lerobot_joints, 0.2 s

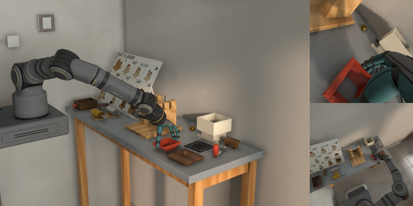R joints -97 -69 -131 78 -15 30 -62, 470 -346 28, 4 1 -100, 99 15 4, 81, tips 12 -9 104, 18 86 105, 3 85 105. Torso joints 564. Base. Camera -382 -1525 610, 54 79 -28, 83 -56 -1
{"j1.pos": -97.2, "j2.pos": -69.1, "j3.pos": -130.7, "j4.pos": 78.2, "j5.pos": -15.2, "j6.pos": 29.9, "j7.pos": -62.0, "grip.pos": 100, "thumb_x.pos": 12.5, "thumb_y.pos": -8.8, "thumb_z.pos": 103.7, "index_x.pos": 17.6, "index_y.pos": 85.7, "index_z.pos": 105.0, "middle_x.pos": 3.3, "middle_y.pos": 85.5, "middle_z.pos": 104.8, "t1.pos": 564.0, "forward.pos": 0.0, "left.pos": 0.0, "turn_left.pos": 0.0}

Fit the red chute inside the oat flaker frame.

{"j1.pos": -96.2, "j2.pos": -67.4, "j3.pos": -129.8, "j4.pos": 79.5, "j5.pos": -14.9, "j6.pos": 29.8, "j7.pos": -61.6, "grip.pos": 83, "thumb_x.pos": 12.5, "thumb_y.pos": 9.7, "thumb_z.pos": 106.8, "index_x.pos": 17.2, "index_y.pos": 75.8, "index_z.pos": 107.0, "middle_x.pos": 3.6, "middle_y.pos": 75.6, "middle_z.pos": 104.9, "t1.pos": 564.0, "forward.pos": 0.0, "left.pos": 0.0, "turn_left.pos": 0.0}
